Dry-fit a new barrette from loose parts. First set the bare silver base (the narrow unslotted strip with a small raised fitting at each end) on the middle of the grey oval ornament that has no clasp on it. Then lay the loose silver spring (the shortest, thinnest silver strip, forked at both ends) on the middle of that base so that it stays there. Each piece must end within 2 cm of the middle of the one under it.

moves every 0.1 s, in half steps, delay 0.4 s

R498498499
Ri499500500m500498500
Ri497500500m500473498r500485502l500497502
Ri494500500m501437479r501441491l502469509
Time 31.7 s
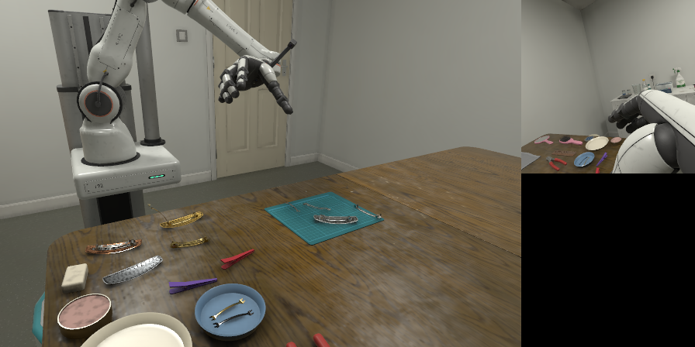C520 R504523450531552421424463446136t521485675i530648677m506649678r482650673l460647646e420452499

Ri493500499m502422446r502416458l509424494
Rm503443438r503427424l511413455
Rm502475455r501465432l506443432
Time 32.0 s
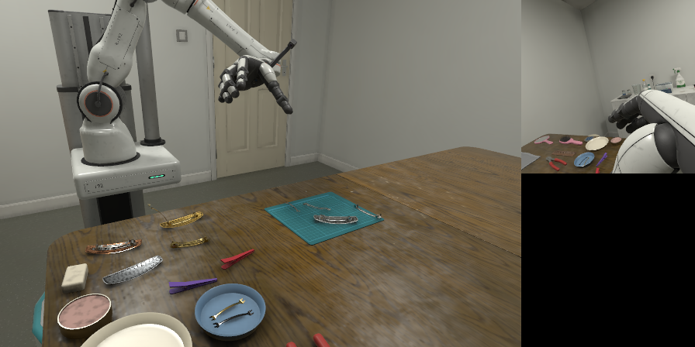C520 R504523450531552421424463446136t521485675i529648677m506648678r482649673l460647646e420452499

Rm501495482r501493463l502483450
Rm500498491l501500480
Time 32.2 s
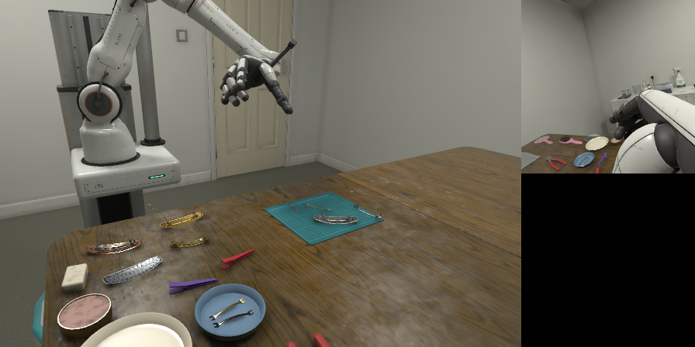C520 R504523450531552421424463446120t521485675i526648677m506602667r483610671l461628653e420452499

Ri499501500m500500493r501501498l501501493
R511508493501500502500t500506501i499496500l501501495
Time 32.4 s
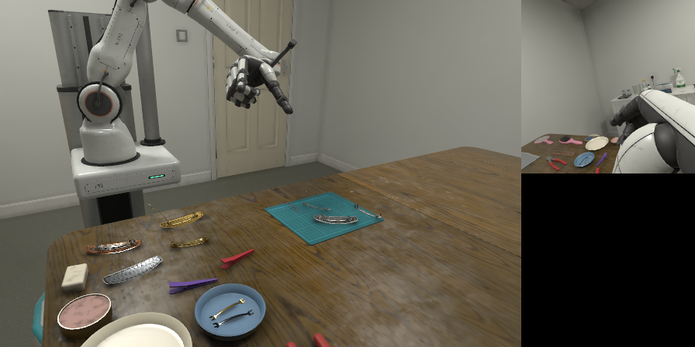C520 R504523450531552421424463446099t521484675i522644678m508564621r485558616l469559624e420452499

R531522483500498506500t500511501i500490500
R548534477496494516500t500513501i500488500
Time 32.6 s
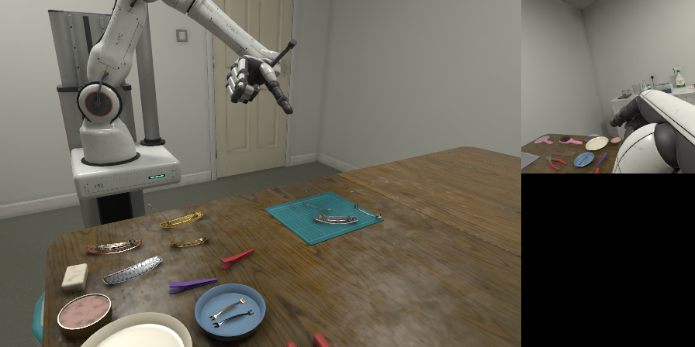C520 R504523450531552421424463446097t521484675i522643678m509562612r485556596l469554590e420452499

R555538473495490526500t500513500i500489500
R553536473497486534500t500512500i500488500
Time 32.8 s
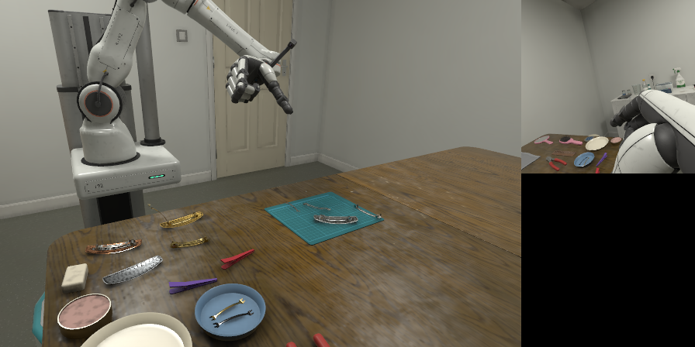C520 R504523450531553421424463446097t521484675i521644678m508562606r486557595l470554587e420452499

R545530475497484536500t500513500i500488500
R540524479497482536500t500513500i500489500
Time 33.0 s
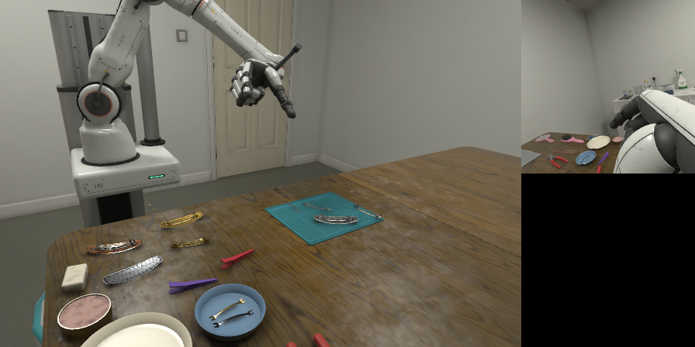C520 R508526448530553421426460445085t522493676i521636678m508562605r486557594l470555585e424454499

R537522482497484534500t500512500i500488496
R533518483499482533500t500510499i500488489
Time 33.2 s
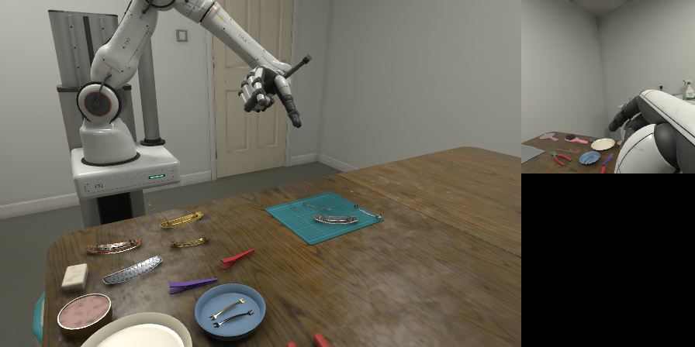C520 R514531445526555421434451444074t522501677i521629678m508562605r486557594l470555585e430458499

R531518483501482533500t500509495i501488483
R531516483501480533500t500510487i502489482
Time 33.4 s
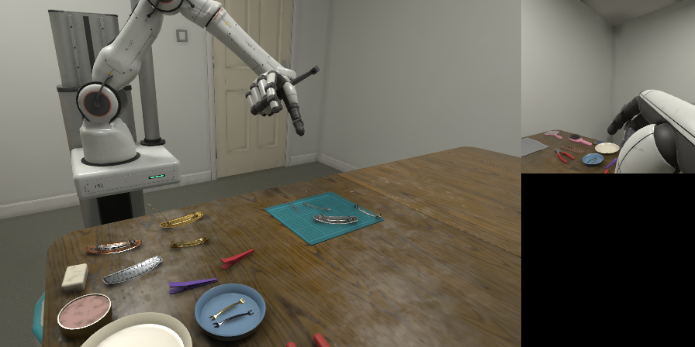C520 R519534442523558422444442441062t522508677i521621678m508562605r486557594l470555585e434460499

R531516485503480534500t501510483i502490489
R527516486503480534500t500504490i502490495
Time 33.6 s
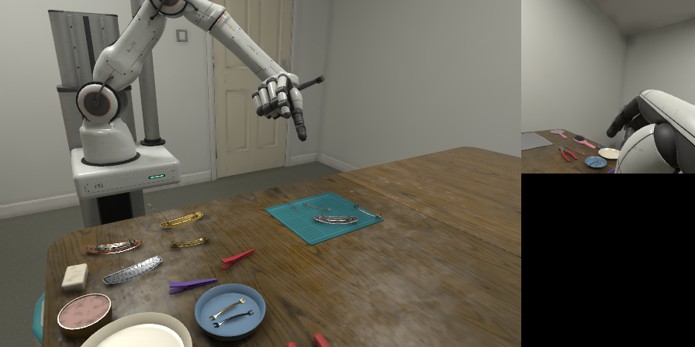C520 R523537441519560422456435439050t522516677i522612676m508562605r486557594l470555585e437462498

R525514487504478532500t501505490i501490500
R525514487506478529500t501508494i500495500
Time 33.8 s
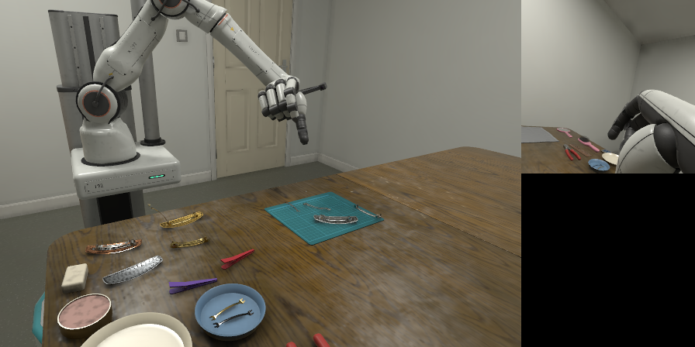C520 R526539439517562424468430436040t522522674i522604664m508562605r486557594l470555585e438463498

R525512487506478529500t502511495i501495500
R525512487508476531500t501509498
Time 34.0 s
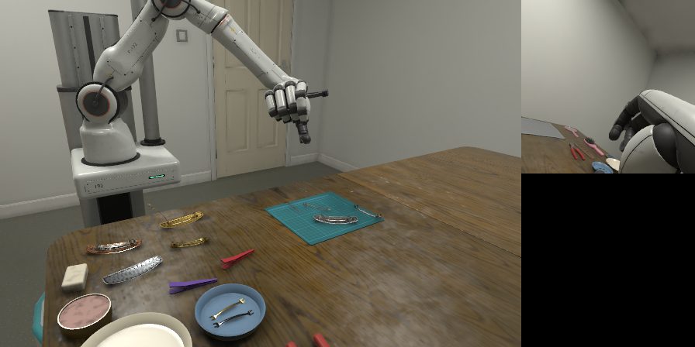C520 R530541437513565425483427433030t523529662i524598657m509562605r486557594l470555585e439464497

R525512487510476528500t501506500i500497500
R525512487510476528500t501502500
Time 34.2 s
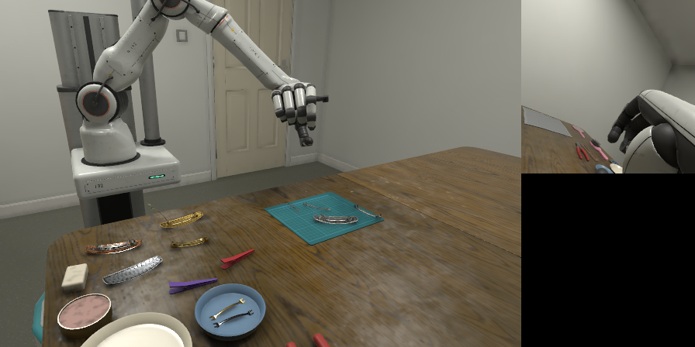C520 R533543436511568427497427432025t523531658i524592657m509562605r486557594l470555585e439463496

R525512487512474528500t500502500
R524510487513474525500t500503500
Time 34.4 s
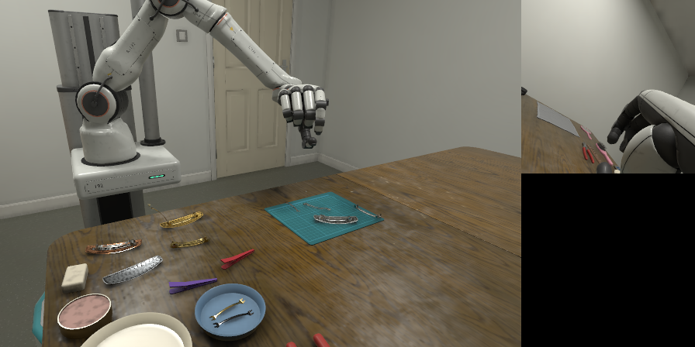C520 R536545434508571430511429430017t524538655i525590657m509562605r486557594l470555585e438463495

R523510486513472524500t500501499i501497499r500500499l500500499
R524512487514472523500t500504498i501494497m500500497r500500496l500501497
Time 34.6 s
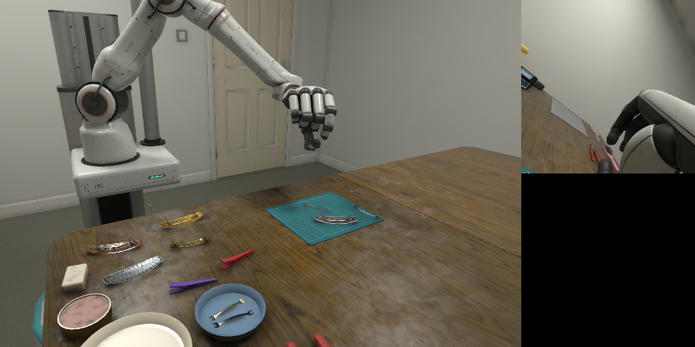C520 R538547433506574433524434429013t524541655i525589657m509562605r486557594l470555585e437462494

R524512487514472523500t500501499i500498499m500500501r500500499l500500499
R524510489516470521500t500501501i499502501r500500501
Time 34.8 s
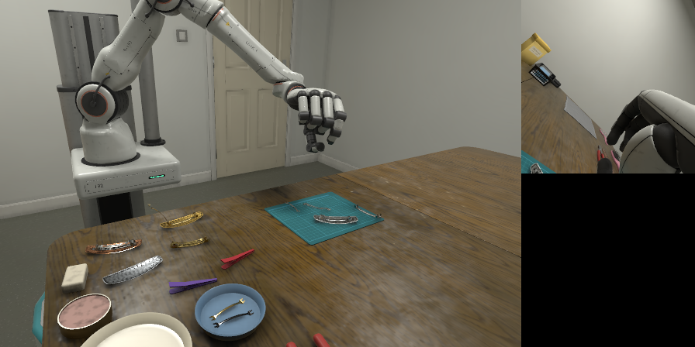C520 R541549432503577436538440430012t524542655i525589657m509562605r486557594l470555585e436461492

R524510487517470518500t500500501
R521510486519470516500l501500501
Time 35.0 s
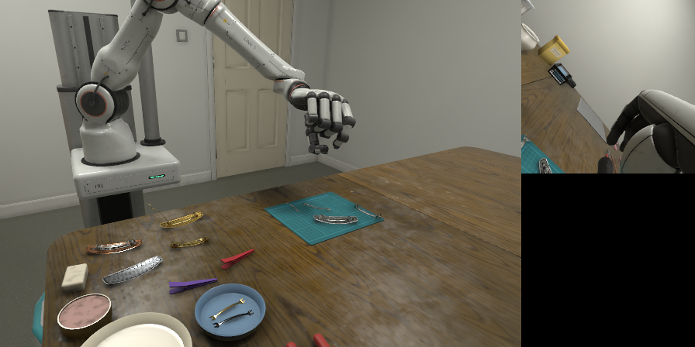C520 R544551430502580440550447431010t524544654i525588657m509562605r486557594l470555585e435460490

R522512488519470516500
R524512487519468516500
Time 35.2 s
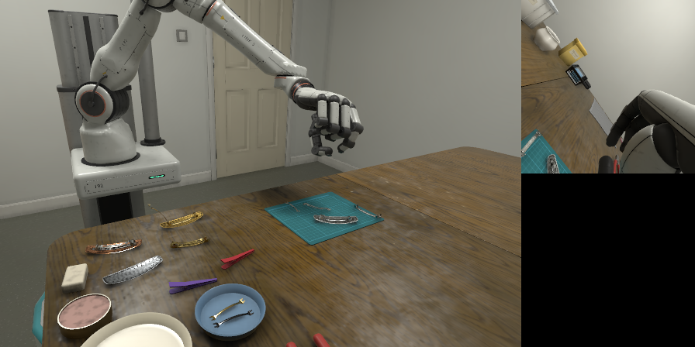C520 R547553429500583444561456434007t524545654i525586655m509561604r486557592l469556583e434459488

R524512487520468513500
R522510488522470511500
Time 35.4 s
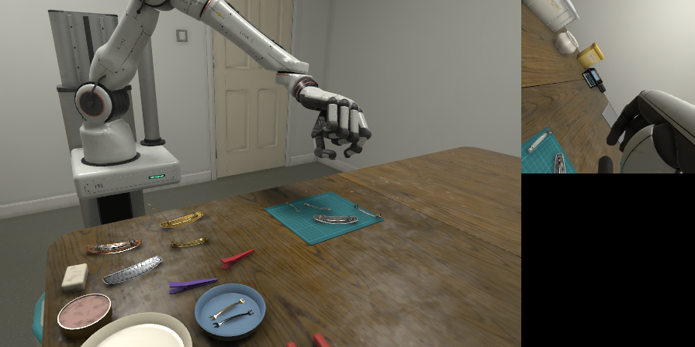C520 R549555428499586449571465439009t524545655i525589657m509562606r486557594l469555584e433459486

R522510488519470507500
R520510488518472505500
